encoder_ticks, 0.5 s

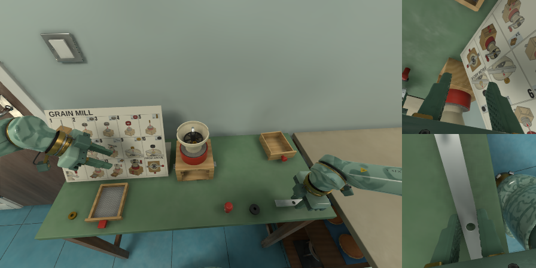R joints 64 73 -101 113 -135 68 123, 320 -365 844, -1 1 -100, -100 4 1, 22. L joints 73 70 -86 101 -85 60 -74, 454 282 985, 15 -58 -80, 97 25 0, 44. Torso joints 401. Base. Camera 125 -6 1437, 68 -5 -73, -7 -100 0
2779,2875,894,3339,510,2820,3444,22,2873,2843,1066,3195,1078,2731,1203,44,401,0,0,2048

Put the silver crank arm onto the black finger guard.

2888,2745,928,3477,460,3058,3570,1,2871,2842,1065,3193,1079,2729,1202,44,402,0,0,2048
